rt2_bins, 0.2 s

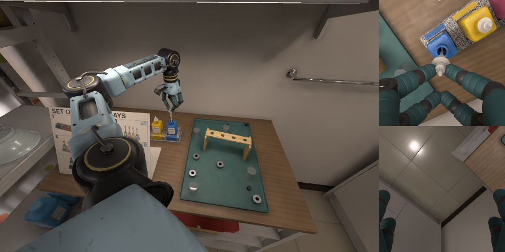R 536 -188 354, 0 0 -100, 0 100 0, 112, tips 19 -66 131, 19 66 131, -19 66 131, -19 -66 131. L 368 586 196, -2 -2 -100, -27 96 -2, 6, tips 18 10 130, 19 -13 130, -19 -7 131, -19 4 131. Base. Head 55 43. Camera 101 70 607, 42 60 -68, 82 -58 0

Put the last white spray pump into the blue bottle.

0 128 128 128 128 128 128 0 128 128 128 128 128 128 128 128 128 128 128 128 128 128 114 128 128 128 255 128 128 128 128 128 128 128 128 128 128 128 128 128 128 128 128 128
